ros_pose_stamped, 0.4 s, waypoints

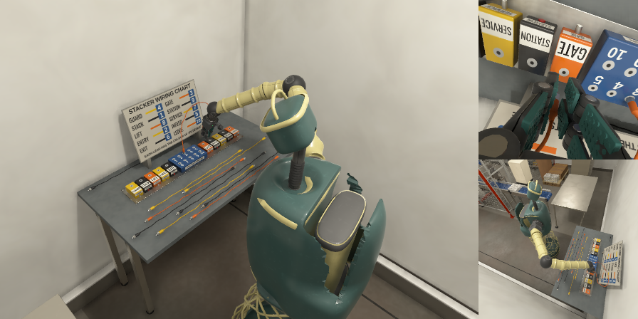R 870 -537 979, 38 -7 -92, 16 99 -1, 12. Base. Camera -263 829 2212, 42 -65 -63, -83 -55 1
pose: {position: {x: 0.8696, y: -0.5370, z: 0.9789}, orientation: {x: 0.076, y: 0.978, z: -0.023, w: 0.194}}
gripper: {position: 0.0120}
base: {forward: 0.0000, left: 0.0000, turn_left: 0.000}

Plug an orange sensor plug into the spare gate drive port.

pose: {position: {x: 0.8670, y: -0.5283, z: 0.9371}, orientation: {x: 0.075, y: 0.978, z: -0.023, w: 0.193}}
gripper: {position: 0.0000}
base: {forward: 0.0001, left: 0.0000, turn_left: 0.000}
